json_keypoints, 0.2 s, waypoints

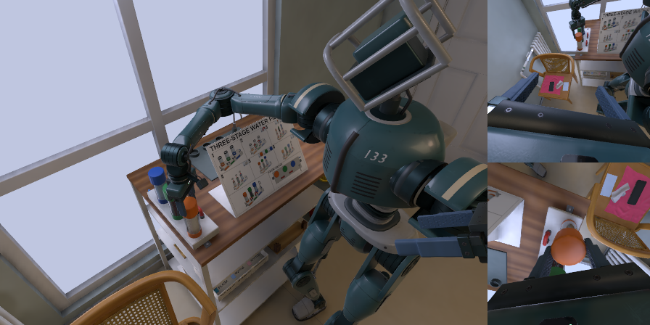R 472 -300 181, -1 1 -100, 73 68 0, 59. L 261 249 515, 42 -68 -60, -90 -22 -38, 110. Base. Camera 602 356 882, -36 -68 -64, -87 50 -4
{"right": {"points": [473.4, -301.1, 301.1, 443.8, -327.4, 181.2, 501.2, -273.5, 181.0]}, "left": {"points": [210.4, 330.5, 586.8, 202.3, 234.4, 490.2, 319.1, 262.6, 539.8]}, "base": [0.0, 0.0, 0.000]}

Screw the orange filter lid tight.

{"right": {"points": [473.9, -301.0, 300.6, 442.4, -322.9, 181.0, 501.9, -278.5, 180.2]}, "base": [0.1, 0.0, 0.000]}
